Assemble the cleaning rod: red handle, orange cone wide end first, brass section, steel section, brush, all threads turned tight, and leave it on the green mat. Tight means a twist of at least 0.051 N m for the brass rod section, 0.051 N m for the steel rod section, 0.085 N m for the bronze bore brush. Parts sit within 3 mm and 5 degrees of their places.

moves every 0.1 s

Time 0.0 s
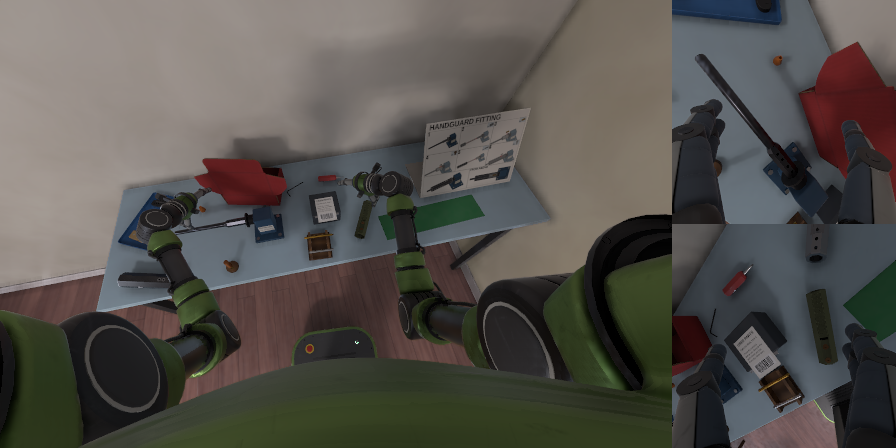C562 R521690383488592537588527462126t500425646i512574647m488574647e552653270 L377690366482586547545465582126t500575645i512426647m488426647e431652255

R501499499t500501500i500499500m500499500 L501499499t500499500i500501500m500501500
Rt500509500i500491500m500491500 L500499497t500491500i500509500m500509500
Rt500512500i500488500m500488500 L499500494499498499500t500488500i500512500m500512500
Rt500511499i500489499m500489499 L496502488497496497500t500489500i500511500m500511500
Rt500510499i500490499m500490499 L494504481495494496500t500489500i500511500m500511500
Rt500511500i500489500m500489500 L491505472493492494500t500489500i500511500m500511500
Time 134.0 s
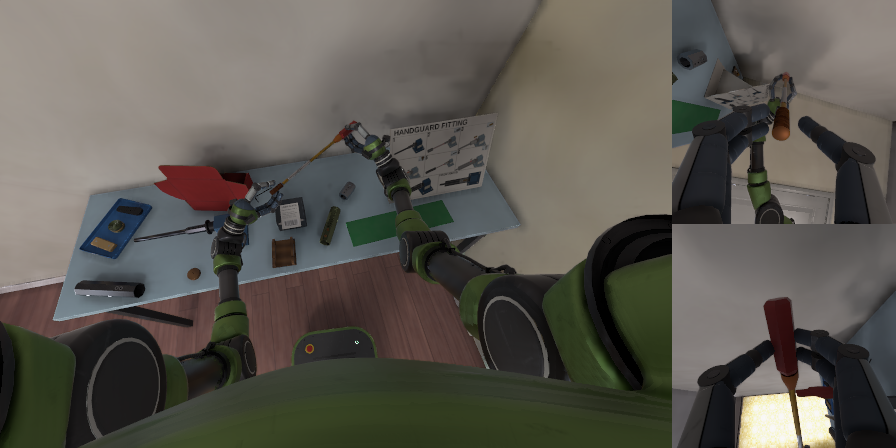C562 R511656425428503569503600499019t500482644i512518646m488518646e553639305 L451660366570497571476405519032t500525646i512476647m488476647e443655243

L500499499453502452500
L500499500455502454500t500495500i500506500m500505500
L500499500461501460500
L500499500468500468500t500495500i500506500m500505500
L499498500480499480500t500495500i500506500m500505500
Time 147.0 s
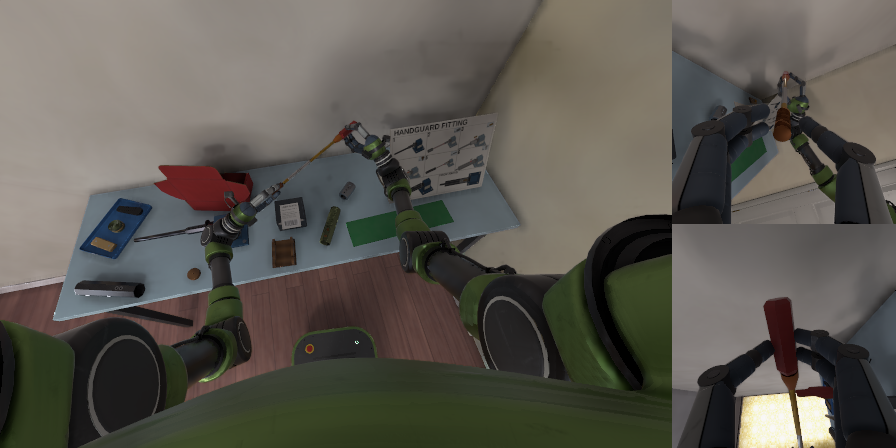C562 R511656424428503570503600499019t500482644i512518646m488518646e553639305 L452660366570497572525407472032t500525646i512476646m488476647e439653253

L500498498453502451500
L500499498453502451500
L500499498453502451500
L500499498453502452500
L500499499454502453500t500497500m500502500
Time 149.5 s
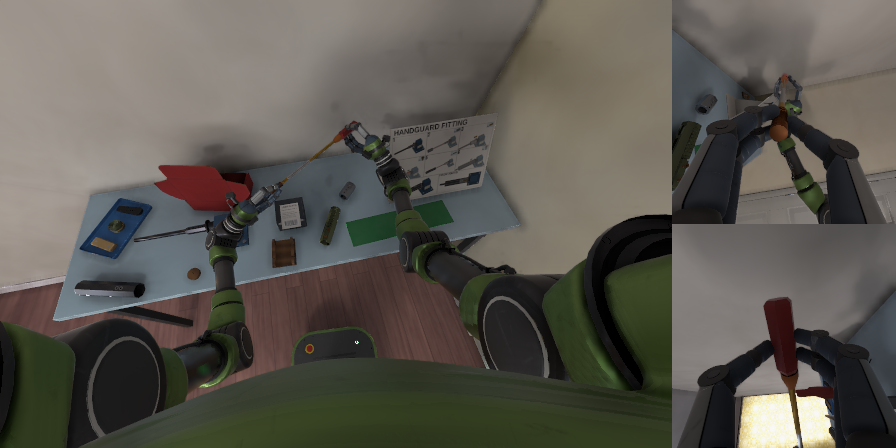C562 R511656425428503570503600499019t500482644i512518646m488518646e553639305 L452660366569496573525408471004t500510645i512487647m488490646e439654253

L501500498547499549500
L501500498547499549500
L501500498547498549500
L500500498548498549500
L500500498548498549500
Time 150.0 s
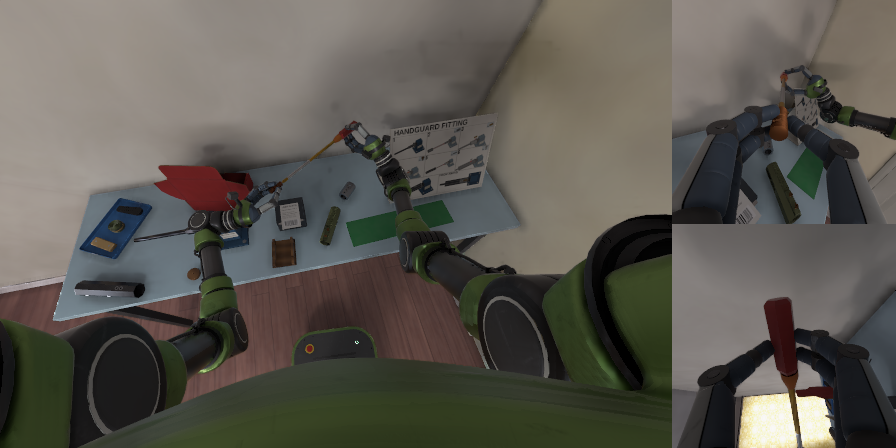C562 R511656424428503570503600498019t500482644i512518646m488518646e553639305 L453660366569496572569474433004t500510645i512487647m488490646e436652259

L500500499547499549500
L500500499547498549500t500483492i500517493m500511495
L500500499547498549500m500512495
L500500499547498549500t500487494i500514495m500508497
L500500499547498550500
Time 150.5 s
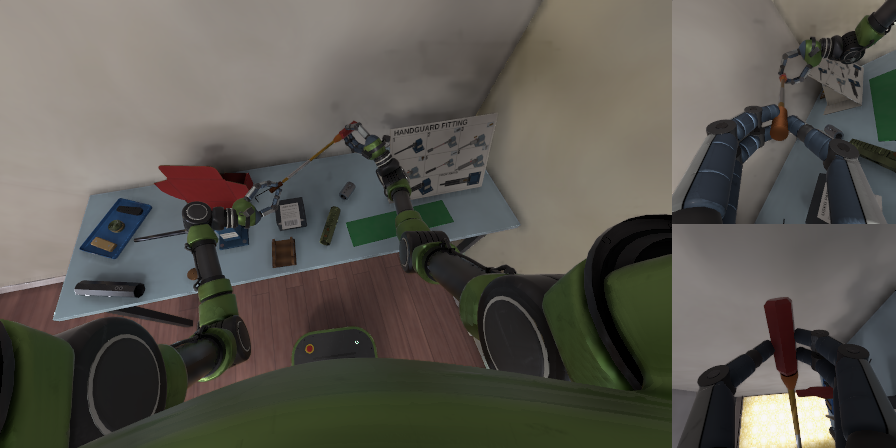C562 R511656425428503570503600498019t500482644i512518646m488518646e553639305 L452661366569495572550575457004t500510645i512487647m488490646e438653254

L500500499548497550500t500486494
L500499499548497549500t500485493i500515494m500510496
L500499499548497549500t500483492i500517493m500512495
L499499499547497549500t500481490i500518492m500513494
L500499499547497549500
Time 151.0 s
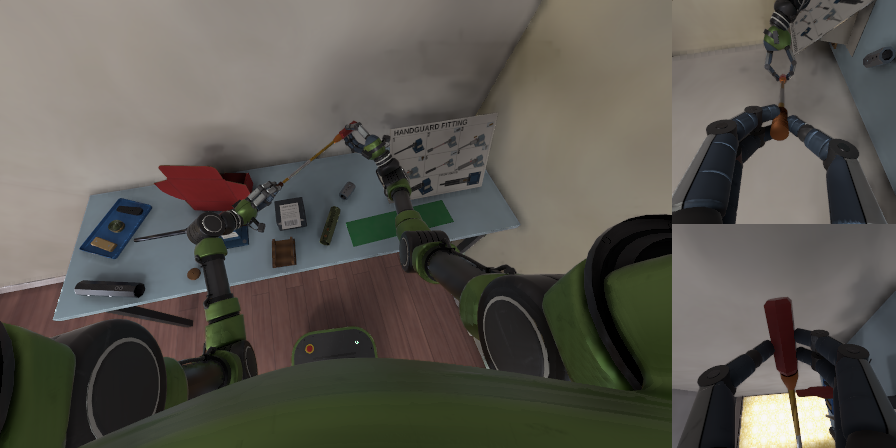C562 R511656425428503570503600498019t500482644i512518646m488518646e553639305 L452661367570495571481595525004t500510645i512487647m488491646e444655241

L500499499547497548500
L500499498545497545500t500486494i500513495m500509496
L500499498540496540500t500496499i500504499m500503499
L499499499530496530500t500501500i500499500m500499500
L499500500509498510500t500502500i500498500m500498500
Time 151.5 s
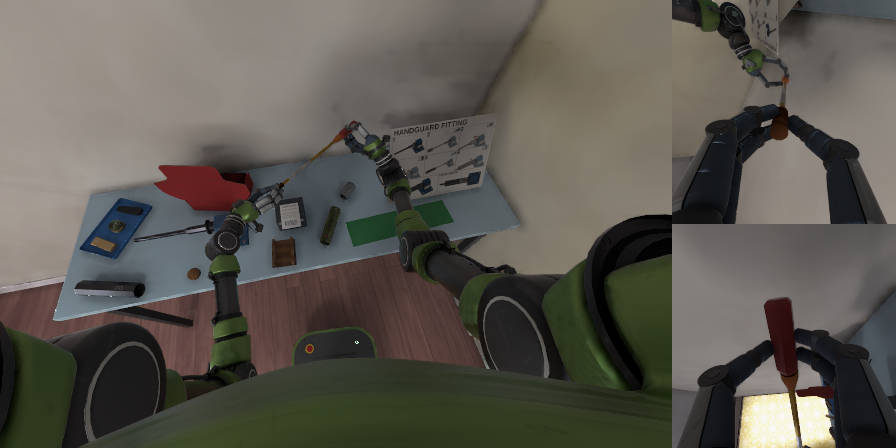C562 R511656425428503569503600499019t500482644i512518646m488518646e553639305 L452660367571496571437541566006t500511646i512486647m488490646e447654231

L499501499489500489500t500503500i500497500m500496500
L500501499471501470500t500505499i500497499m500495500
L499500498460501459500t500513499i500489499m500486500
L499500498454502454500t500511500i500488499m500485500
L498500497451502452500i500493500m500490501
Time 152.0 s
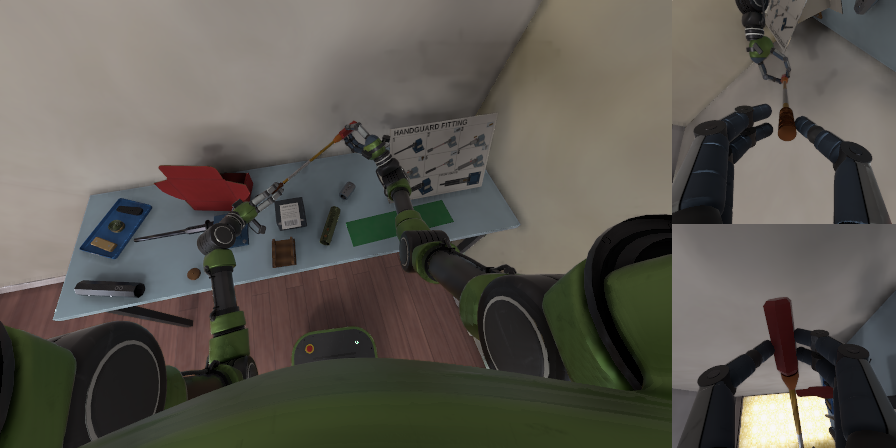C562 R511656425428503569503600499019t500482644i512518646m488518646e553639305 L452660366570495571459579545029t500523645i512476646m488478646e445655236

L499500498451503452500i500500501m500497501
L499499498451503452500m500501500
L500499497452504452500i500502500m500502500
L500498497452504451500
L499498497453504451500
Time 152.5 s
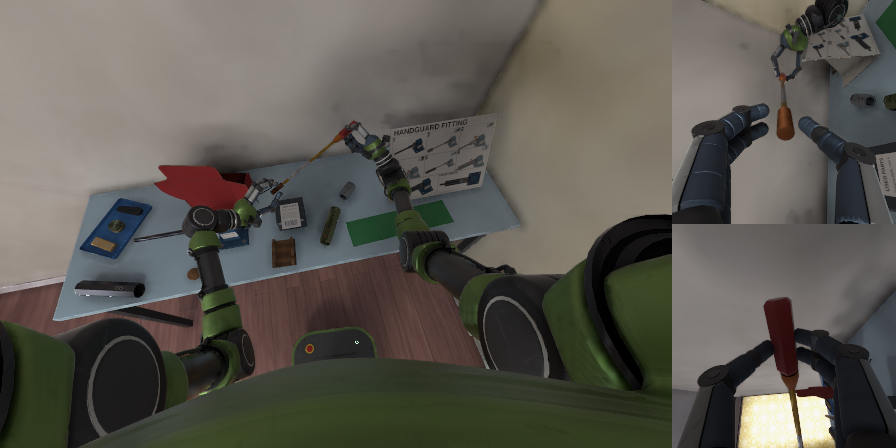C562 R511656425428503570503600499019t500482644i512518646m488518646e553639305 L452661366569496572522596484032t500525645i512476647m488476646e440654249

L499498498453504451500
L499498498453504452500
L500499498452503452500
L500499498452503452500
L501499498453503451500
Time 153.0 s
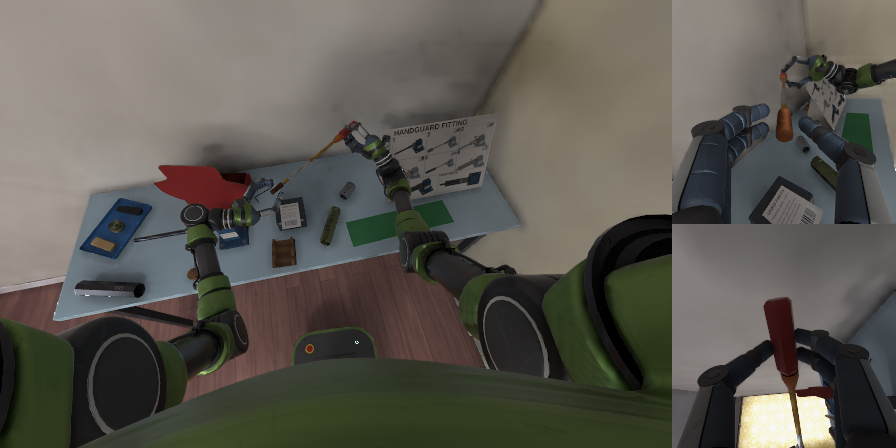C562 R511656425428503570503600499019t500482644i512518646m488518646e553639305 L452660366569497572572517432032t500525645i512476647m488476646e436652258

L501499498453503451500
L501499498453503451500
L500499498453503451500
L500499498453503451500
L500499498453503451500
